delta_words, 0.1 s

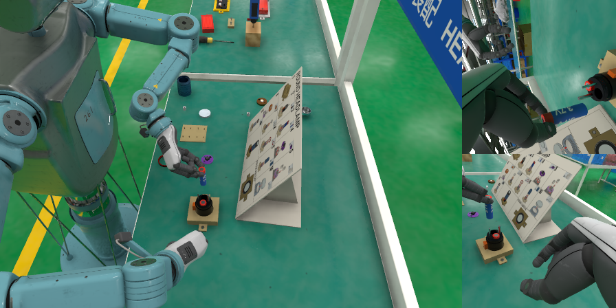R -98 722 367, -25 88 41, 85 0 53, 12, tips 16 28 124, 15 66 125, 6 43 74. L -74 734 599, 78 63 2, -3 1 100, 6, tips 16 -32 124, 16 -59 125, 7 -45 63. Base. Camera 904, 1 75 67, 100 -1 0

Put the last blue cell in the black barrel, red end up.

R right 0 close 1t500500500i500500500m500501500 L right 1 down 4 near 16 tipaway 1 cw 4 tipright 4 close 6t501488497i502511496m500500500 B500500500
